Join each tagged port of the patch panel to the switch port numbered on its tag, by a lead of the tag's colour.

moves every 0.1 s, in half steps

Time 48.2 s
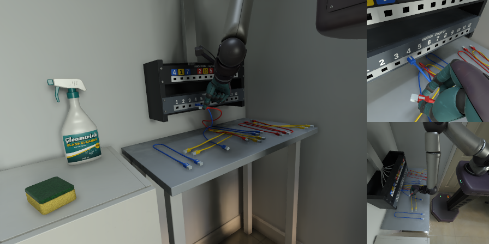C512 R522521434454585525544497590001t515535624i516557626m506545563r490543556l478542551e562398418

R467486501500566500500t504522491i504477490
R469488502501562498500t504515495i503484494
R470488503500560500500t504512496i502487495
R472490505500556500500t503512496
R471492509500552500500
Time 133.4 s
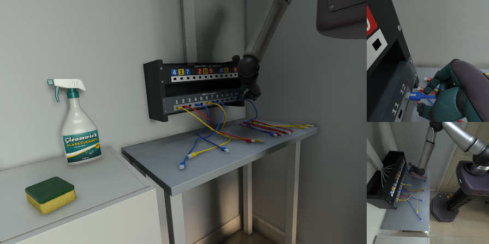C512 R573523489468571563589500545007t515531624i515563626m506543574r490541566l479539559e604409438

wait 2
Rt500505500i501495500
hold
Ri501495500
Rt500504500i500495500
Rt500504500i500495500
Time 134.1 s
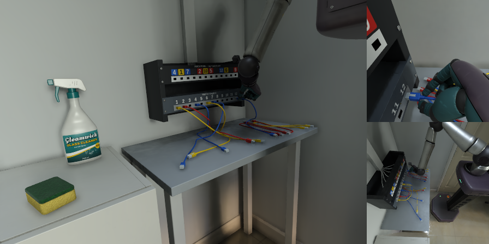C512 R573523489468571563589500545000t515536624i516558626m506543574r490540566l479539560e604410438

Rt499504500i500494500
Rt500501500i500498500
Rt501510497i502489496m500500499r500500499l500500499
Rt502519493i504480492m500500497r500500497l500500497
Rt502525490i504477489
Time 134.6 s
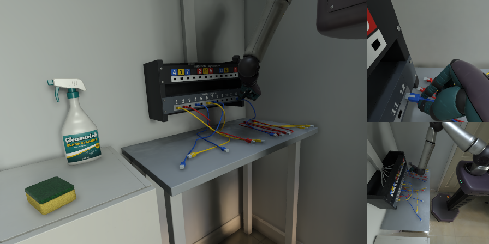C512 R573523489468571563589500545000t515536625i516553626m506544573r490540565l479539559e604409438

R497498503t502526490i504477489m500500497r500500497l501500497
R493498508m500500497r500500497l501501497
R487496512t502526489i504474487m500500497
R481496518t503528488i505470486m500500497r500500497l500500498
R479494521t503529487i505468484m500500497r499500497l500500498
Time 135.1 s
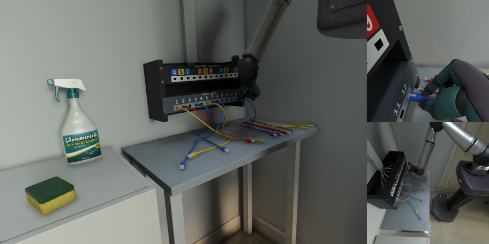C512 R573522490468571563590500545000t514540624i516555627m506544568r491540561l479540554e603410438

R477494523m500500497l500500498
R477494523m500500497r500501497l500501498
R475494526
R473494527m500501498l500501499
hold
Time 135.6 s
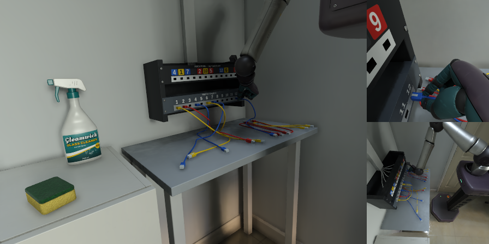C512 R571522491469572562590500544000t512542624i516557627m506544564r491541557l479541552e602410438

R481496521t506523489i506469486m500501500r499501500
R491500513t504510495i503483493m500499504r500499502l501499503
R499500504t503494500i500500498m500499509r500499505l501498507
R507502495t503488501i499506498m500500508
R509502492t503487501i499507498m500500506e514502502
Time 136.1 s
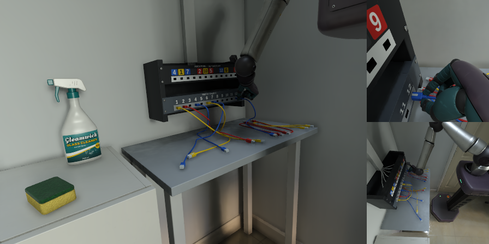C512 R571522491469571563590501544000t514538623i516559626m506544571r490540561l479539557e602410438

Rt502489501i499506499r500500502l500500502
R508500491t501497501i500504500r500500502
Rt500501500i500501500m500500501l500500501
Ri500499501r500500502l500500501
Rr500500502
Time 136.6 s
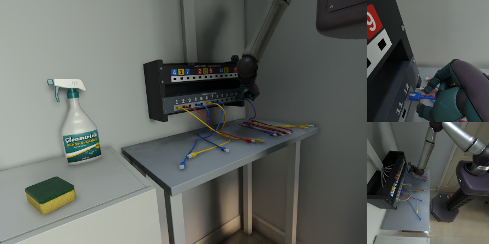C512 R572522490468571563589500545009t515530624i515564625m506544574r490540564l479539559e604410438

R501498498
hold
R507488492
R514470481
R525454466500492500500
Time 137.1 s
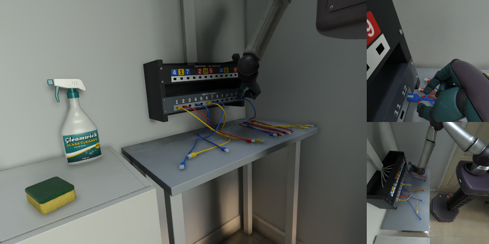C512 R573521489468571563589500545008t515530624i515564626m506544574r490540565l479539560e605408438

R535450448497476497500
R543460439494456495500
R546476436492442493500
R543492439491432492500t500498500i500502499
R542502441491426492500
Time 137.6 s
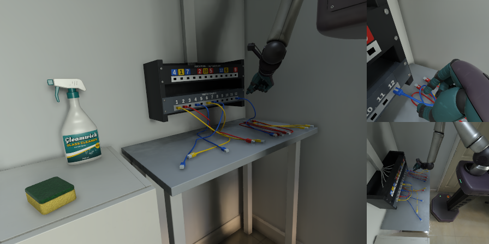C512 R581514477453575546570500572009t515529624i515564625m506544574r490540565l479539560e615396433

R537508442489422491500i500502500e598478474
R536514444491418489500
R533516447492414488500
R531518450496412486500
R528520453498412485500
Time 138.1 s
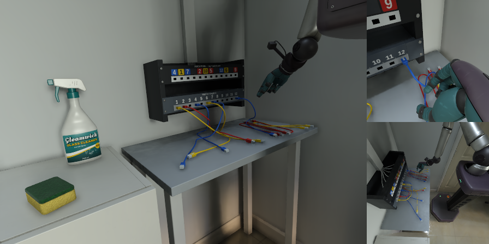C512 R587517466442581511519501598011t515528624i515566625m506544574r490540565l479539560e635393428

R527522454499410486500
R523522459500412484500e593522467
R525524463503414484500e551516484
R521524468506416484500e502510504
R516528469508416485500
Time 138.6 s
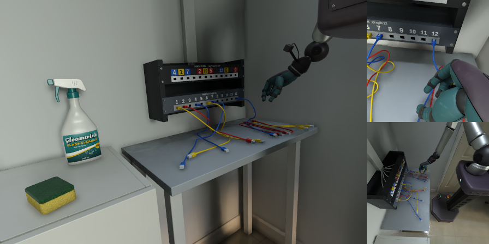C512 R592522457454587480461500592012t515528624i515566625m506544574r490540565l479539560e649396423

R511528467506412487500
R508528467506410487500
R506530468508410488500
R503530473511412488500
R500532479512412489500e433530534
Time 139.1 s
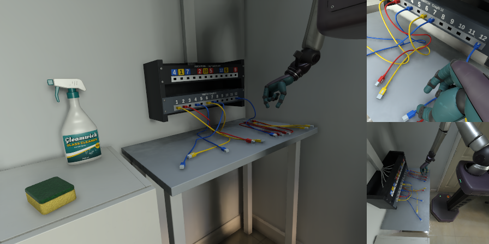C512 R594529451479591465415501553012t515528624i515566625m506544574r490540565l479539560e635398430

R495530485512414492500
R492532493512418495500
R486532501513422498500
R483534507513426498500
R481534510511430499500
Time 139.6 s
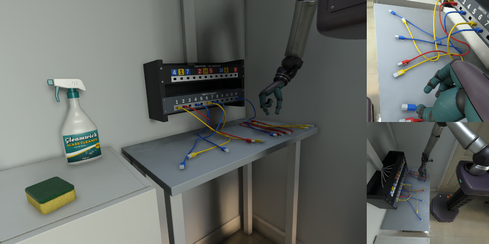C512 R592535451501595468400501500012t515528624i515566625m506544574r490540565l479539560e622406436

R482540508511436499500e428548522
R485548505510446501500e435554520
R489554501507458501500e439554515
R495556496e454556513
R500548494e471546509
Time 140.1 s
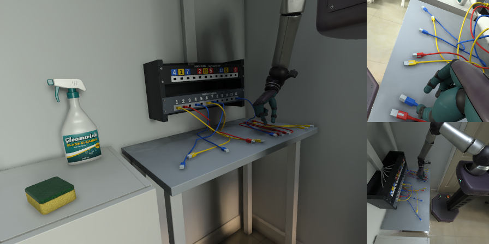C512 R590546452510596474405501469012t515528624i515566625m506544574r490540565l479539560e610416440

R501532493
hold
hold
hold
hold
R502512489500502500500t500501500i500499500
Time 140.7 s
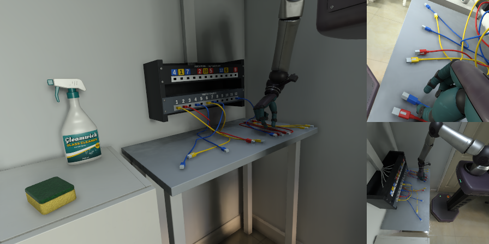C512 R590549452510596475405501469011t515528624i515566625m506544574r490540565l479539560e608420440

R504524477500504500500
R505534473
R504534477
R502532486
R501526493
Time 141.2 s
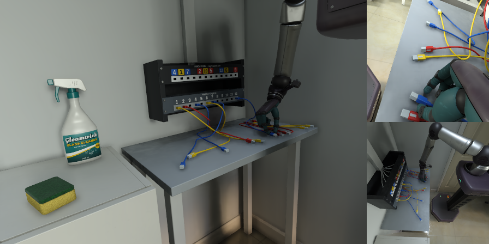C512 R591555448509596474404501470010t515529624i515565626m506544574r490540565l479539560e609424441

R501518496
R501510498498500499500
R501504498
hold
Ri499500500
Rt500504500i500495500
